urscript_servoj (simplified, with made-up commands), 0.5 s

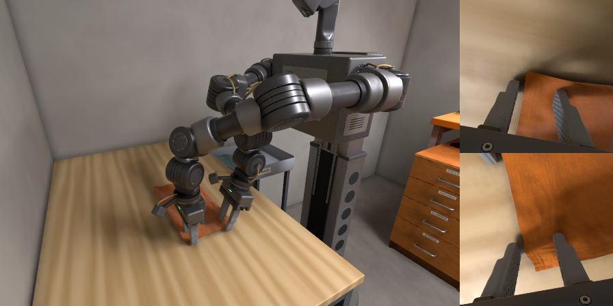R joints 86 -24 -111 68 -76 -15 4, 503 118 820, 33 -7 -94, -2 -100 7, 39. L joints 93 5 -126 63 -55 22 -26, 618 118 818, -4 -7 -100, 0 -100 7, 40. Torso joints 716. Base. Camera 805 686 1320, -45 -80 -39, -87 49 0
right: servoj([1.5056, -0.4104, -1.9367, 1.1929, -1.3211, -0.2685, 0.0697])
right: rq_move(165)
left: servoj([1.6288, 0.0908, -2.2018, 1.1070, -0.9661, 0.3836, -0.4609])
left: rq_move(162)
set_torso([0.716])
set_base([0.000, 0.000, 0.0000])

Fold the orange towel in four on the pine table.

right: servoj([1.4962, -0.4143, -1.9476, 1.1871, -1.3163, -0.2788, 0.0694])
right: rq_move(177)
left: servoj([1.6159, 0.0886, -2.2027, 1.0965, -0.9558, 0.3799, -0.4648])
left: rq_move(176)
set_base([0.000, 0.000, 0.0003])
